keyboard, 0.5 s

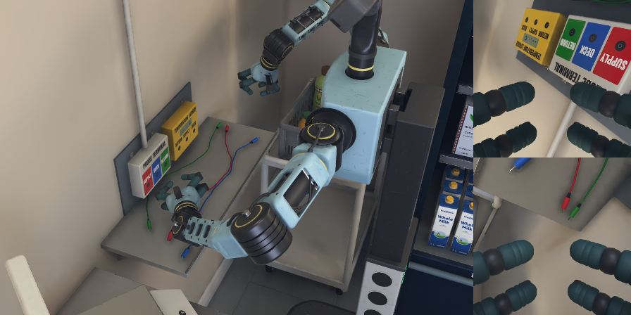R 48 969 1574, -32 91 27, -94 -27 -22, 24, tips 19 -20 109, 19 20 109, -19 20 109, -19 -20 109. L -161 1000 1162, -20 16 97, -90 35 -25, 23, tips 19 20 109, 19 -20 109, -19 -20 109, -19 20 109. Camera 1152, 0 62 79, 100 1 0

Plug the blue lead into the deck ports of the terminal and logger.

R> a5 f18 s8 k1 e9 j1 L> d1 f1 w58 k9 q8 l16
